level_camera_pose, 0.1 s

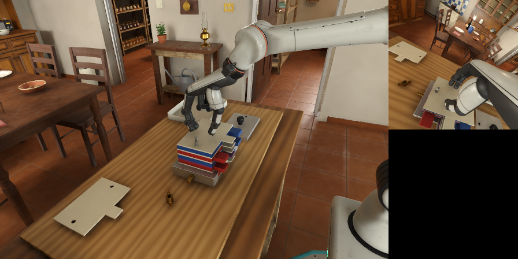R 6 394 664, -6 99 -12, -83 1 55, 44, tips 21 34 177, 34 99 178, 9 100 178, -14 57 94, -30 56 84. Base. Camera 566, -3 52 85, 100 5 0
R501599416494599488417501555044t500500500i500500500m500500500r500500500l500500500 B500500500

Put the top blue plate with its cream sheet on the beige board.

R501599416493599488417501555044
